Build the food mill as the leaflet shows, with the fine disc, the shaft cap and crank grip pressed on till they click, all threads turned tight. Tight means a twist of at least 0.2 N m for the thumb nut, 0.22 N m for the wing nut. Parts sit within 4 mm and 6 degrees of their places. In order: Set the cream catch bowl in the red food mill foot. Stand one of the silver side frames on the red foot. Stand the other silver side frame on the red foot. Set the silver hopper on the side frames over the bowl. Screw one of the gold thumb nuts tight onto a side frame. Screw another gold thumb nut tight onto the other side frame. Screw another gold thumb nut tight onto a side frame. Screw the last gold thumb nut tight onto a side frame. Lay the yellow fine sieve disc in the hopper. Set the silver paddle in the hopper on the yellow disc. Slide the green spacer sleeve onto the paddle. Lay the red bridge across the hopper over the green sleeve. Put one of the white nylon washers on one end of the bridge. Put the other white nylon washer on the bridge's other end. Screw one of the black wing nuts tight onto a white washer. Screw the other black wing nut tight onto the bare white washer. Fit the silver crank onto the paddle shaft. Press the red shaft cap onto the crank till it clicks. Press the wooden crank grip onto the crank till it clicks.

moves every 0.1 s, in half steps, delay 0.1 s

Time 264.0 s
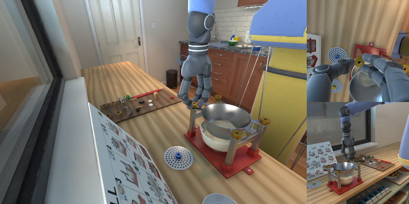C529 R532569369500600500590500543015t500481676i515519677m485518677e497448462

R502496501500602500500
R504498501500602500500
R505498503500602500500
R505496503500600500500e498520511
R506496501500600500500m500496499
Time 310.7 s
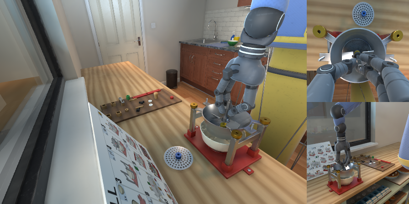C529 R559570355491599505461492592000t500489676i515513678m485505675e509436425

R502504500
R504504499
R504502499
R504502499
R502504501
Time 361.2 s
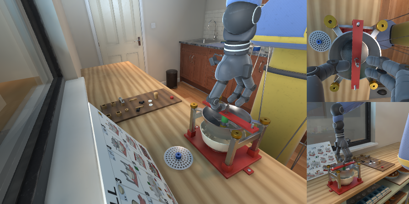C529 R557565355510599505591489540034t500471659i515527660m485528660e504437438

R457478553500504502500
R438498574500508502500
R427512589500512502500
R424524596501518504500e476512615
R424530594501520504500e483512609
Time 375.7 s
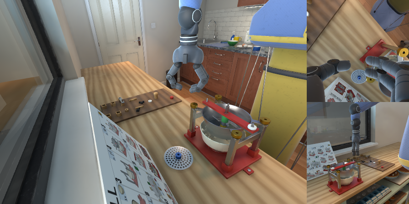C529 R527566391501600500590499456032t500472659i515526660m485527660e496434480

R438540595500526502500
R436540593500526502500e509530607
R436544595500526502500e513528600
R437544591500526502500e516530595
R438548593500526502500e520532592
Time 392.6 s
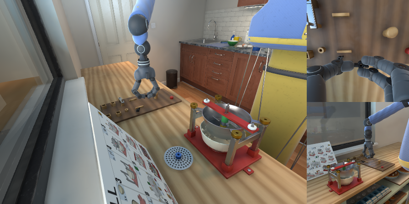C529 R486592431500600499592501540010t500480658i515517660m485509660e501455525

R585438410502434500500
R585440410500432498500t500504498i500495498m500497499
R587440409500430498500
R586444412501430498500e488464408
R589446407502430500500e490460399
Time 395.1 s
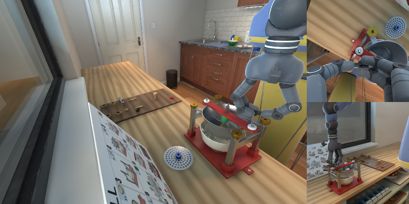C529 R570564339500600500421500561009t500481658i515516661m485509660e514432416

R496500484
R491504469
R491510469
R495514481
R500510492
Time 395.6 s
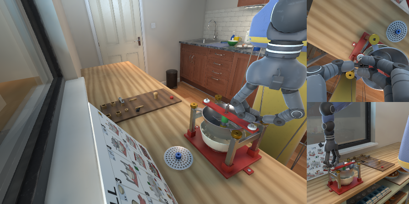C529 R568566334501600500421500561009t500481658i515516661m485509660e515434414

hold
R502498501
hold
hold
R502500500
R502502500500502502500
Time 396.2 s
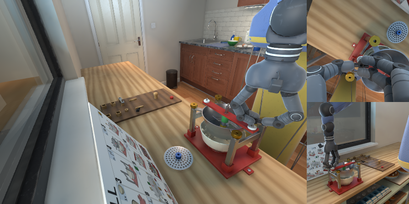C529 R568567333501600500421500561009t500481658i515516661m485509660e515435414

R502504500
R504504499e503500495
R504504499
R504504501
R504504499
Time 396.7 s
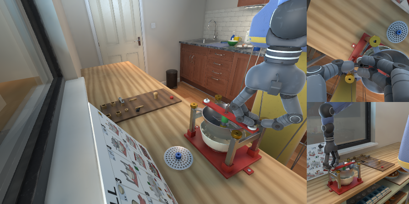C529 R568569333500600500421500562009t500481658i515516661m485509660e516435413

R502504500
R502504500
R504504499
hold
hold
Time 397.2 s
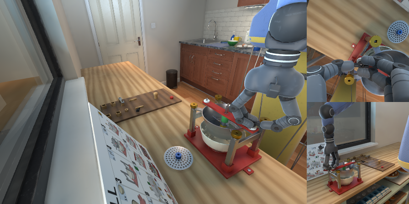C529 R568570333500600500421500562009t500481658i515516660m485509660e516436412

R502498500t500504498i500496498
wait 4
R504498499
R504498499500508500500
R501498498500526500500t500503499i500497499
R501498496500552500500
R499498496500578500500
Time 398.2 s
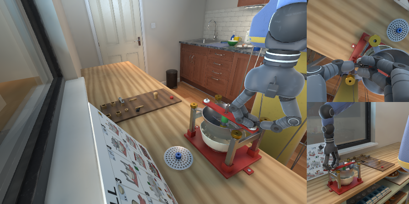C529 R568570333500600500427500568009t500481658i515516660m485509660e516437413

R497498495500596500500
R495498497500602500500t500504498
R495498497500602500500i500496498m500497499e492532510
R496498499500602502500
R496498499500602502500
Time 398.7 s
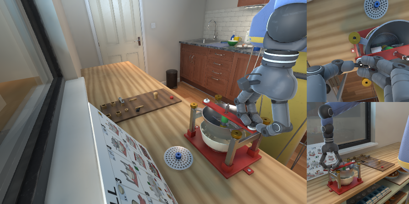C529 R566570332500600500499500600009t500481658i515516660m485509660e513445415

R494498501500602500500
R495498503500604500500
R497498505500604500500e491530514
R497498505500602500500
R499498506500600500500
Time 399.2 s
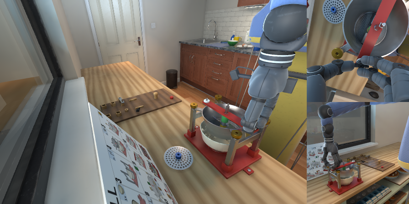C529 R565570333500600500580500561008t500481658i515516660m485509660e511454419

R502498508500602500500
R502498508500604500500e495526512
R504498507500600500500e497498505
R506498507500594502500e500480500
R506498507502592500500e499496502
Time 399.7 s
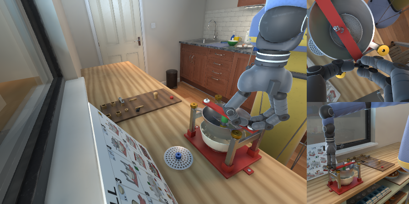C529 R564570335501600500597499474008t500481658i515516660m485509660e509459422

R508498506500594500500e496516509
R508498506500596500500e496518509
R510496506500594500500e501490496
R511498504500590500500
R511498502500590500500e500506500
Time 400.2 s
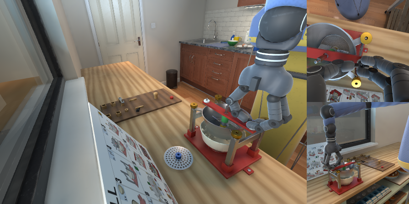C529 R565570336500600500545500411008t500481658i515516660m485509660e509458422

R511498502500594500500e500518500
R512496499500594500500e501504498
R512498497500592500500e504484491
R510496498500576500500e503480493
R508492498500542500500t500501499i500500499m500503499e499478496
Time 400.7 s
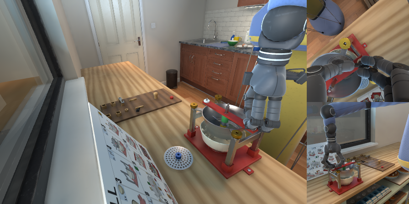C529 R567570337500600500464500407008t500481658i515516660m485508660e510458421

R504486499500508500500t500496500i500505500m500511500e498476500
R504480499500486500500t500494500i500507500m500513500e500474500
R501478498500466500500i500507500m500512500e499476502
R498478492500436500500i500504500e505472495
R495484489500412500500i500501500m500503500e506470492
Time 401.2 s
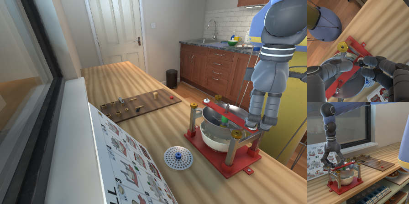C529 R567567336500600500458500409022t500476658i515522660m485521660e510451420

R498490490500402500500e508468490
R501496496500400500500m500499500
R502498500500400500500
R502498501500400500500e507472494
R502496500500400500500
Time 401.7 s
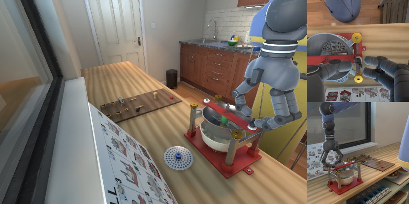C529 R566566335501600500540500409025t500475658i515523660m485523660e512443418

R502498500500400500500
R504498499500402500500e510472489
R502498500500400500500
R501496498500400500500
R502500500500398500500e510470491
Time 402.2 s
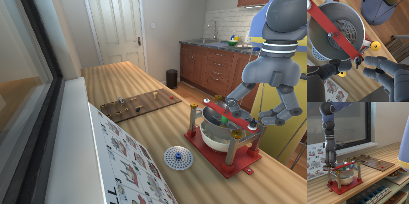C529 R566565334501600500597500475025t500475658i515523660m485523660e514435416

R504498499500396500500
R504498499500394500500e514464489
R502498500500396500500
R504498499500396500500e516464488
R504498501500396500500
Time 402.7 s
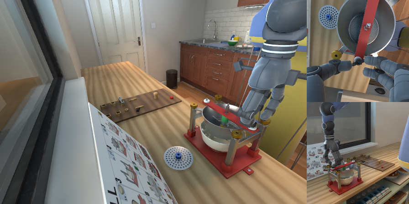C529 R566565334500600500578500563025t500475658i515523660m485523660e518426413

R504496499500396500500e520460487
R502498500500396500500
R504498499500396500500
R504498499500394500500e521464487
R502498501500394500500
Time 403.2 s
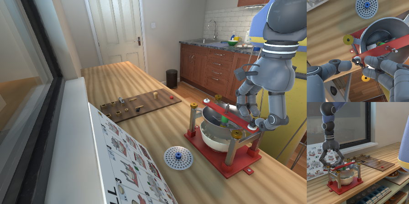C529 R566566334500600500495500600025t500475658i515523660m485523660e523415409

R502504501500394500500e525466484
R504512501500398498500t500502500i500498500m500498500
R502516500500424500500t500505500i500495500m500496500
R502518500500456500500m500496500
R504512499500482500500t500504500i500495500m500496500
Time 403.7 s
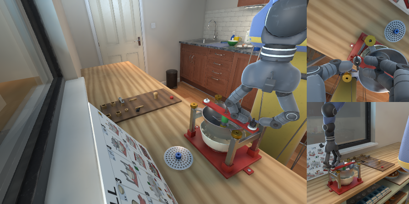C529 R566568334500600500420500559021t500477658i515521660m485521660e529408404

R502504501t500503500i500495500m500496500
Rt500498500i500495500m500496500
Ri500495500m500496500
Ri500495500m500496500
Ri500495500m500496500
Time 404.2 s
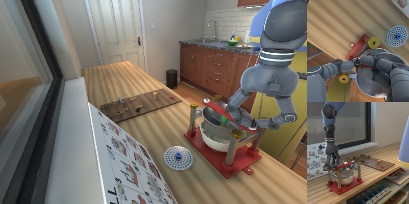C529 R566570334500600500415500553013t500479658i515514660m485515660e530408404

R504498499500504500500i500495500m500496500
R504498499500522500500i500496500m500496500
R504498499500544500500i500499500m500496501e489518505
R503498497500572500500t500503500i500499499m500499500
R503498497500592500500t500506498i500497498m500498498
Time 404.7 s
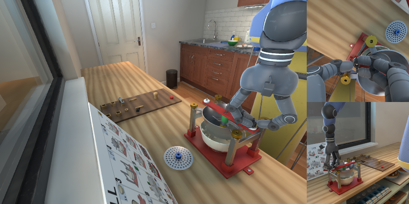C529 R566570335500600500424500565009t500478658i515508660m485511660e528410405

R503500497500600502500t500509497i500495497m500495497e473544515
R503498497500604502500t500508496i500494497m500493496
R503498497500602502500e475540516
R501498498500604500500t500508497i500493497m500491496
R501498498500602500500e479540515
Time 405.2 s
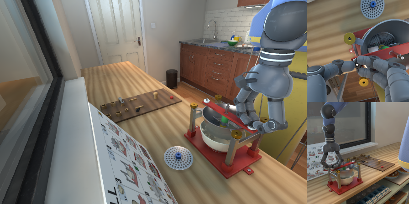C529 R566570334500600500502500600005t500482658i515507659m485512660e522420409

R501498498500602500500
R501500498500602502500
R501500498500604502500e482542512
R500500498500604500500
R500498498500604500500e485538514
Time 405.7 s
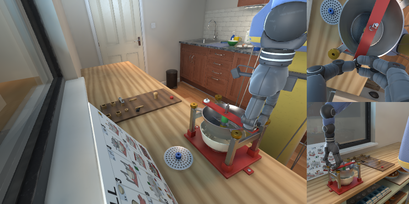C529 R566570334500600500581500559004t500483658i515507660m485512661e517430412

R500500500500604500500
R500500500500602500500
R500498500500602500500m500490494e490536511
R500498500502602500500
R500500500500602500500
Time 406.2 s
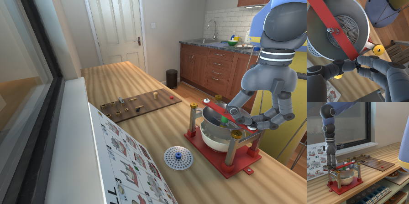C529 R566570334500600500596500471004t500483658i515507660m485512661e513439416

R500500502500604500500e489538513
R500498502500604500500
R502500501500602500500
R502500501500602500500e494534510
R502498501500604500500
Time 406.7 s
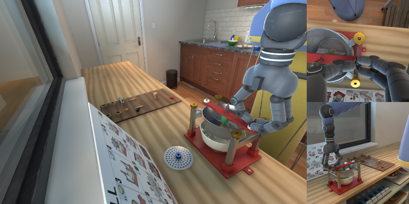C529 R566570334501600500534500406004t500483658i515507660m485512661e511449418

R503498503500604500500
R505498503500594500500t500504498i500494497m500492497
R505494503500556502500t500501499i500498499m500498499
R502488501500516502500t500499500i500501500m500501500
R504482501500490500500t500498500i500502500m500502499e501458498
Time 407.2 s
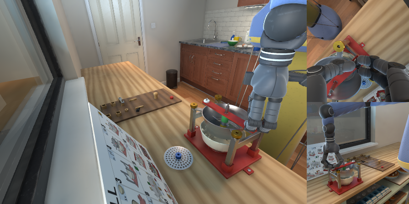C529 R566570334500600500457500410005t500483658i515508661m485513662e510456420

R504478501500472500500t500496500i500503499m500502499
R504480501500440500500t500495500i500505499m500504499
R502488500500412500500t500492500i500514499m500509499e503470497
R500494498500400500500t500496500e505468495
R501496498500396500500i500508500
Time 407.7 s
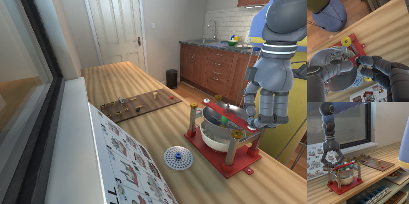C529 R566566335500600500494500400018t500477658i515515660m485518661e511446419

R504500499500396500500e505474495
R502498500500398500500
R502496500500400500500e507468494
R502498500500398500500
R502498500500396500500e510466491
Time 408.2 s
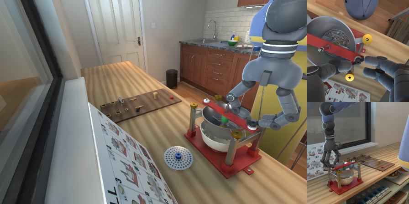C529 R566566334500600500576500435026t500475658i515523660m485524660e513438417

R502498500500396500500
R504498499500398500500
R502498500500398500500e512466491
R504498499500398500500
R502498500500398500500
